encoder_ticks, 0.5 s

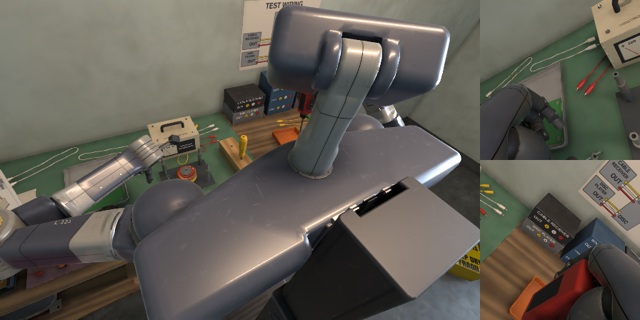R joints 84 80 -47 112 81 -100 19, 396 -374 321, 0 0 -100, 100 0 0, 36, tips 17 13 124, 23 64 127, 5 64 127, -13 54 121, -28 56 109. L joints 61 86 -96 123 47 -81 83, 447 228 153, 0 -1 -100, -95 -30 0, 22, tips 15 -21 124, 15 -73 125, 6 -44 74, -10 -40 66, -21 -39 59. Torso joints 530. Base. Camera -118 230 789, 57 -38 -73, -48 -87 8
3008,2954,1516,3323,2973,916,2263,36,17,13,124,23,64,127,5,64,127,-13,54,121,-28,56,109,2747,3030,958,3443,2584,1131,2992,22,15,-21,124,15,-73,125,6,-44,74,-10,-40,66,-21,-39,59,530,0,0,2048

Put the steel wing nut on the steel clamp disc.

3007,2958,1518,3321,2975,914,2264,21,20,49,114,20,42,118,5,51,121,-13,54,121,-28,56,109,2825,2923,778,3403,2390,1212,3046,23,15,-20,124,15,-74,125,6,-44,75,-10,-40,67,-21,-39,60,530,0,0,2048
